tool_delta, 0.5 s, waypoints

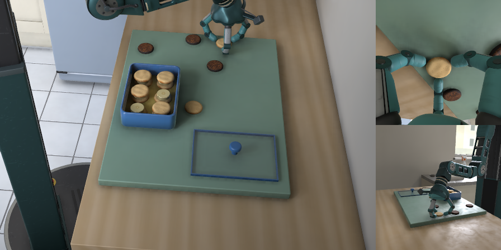R 141 906 1202, -1 100 0, -87 0 -50, 48, tips 0 -33 137, 28 16 136, -28 16 137. Base. Camera 1829, 3 72 70, 100 -4 0

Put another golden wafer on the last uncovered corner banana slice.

R500500500500500500487t500508500i493497500m507496500 B500500500
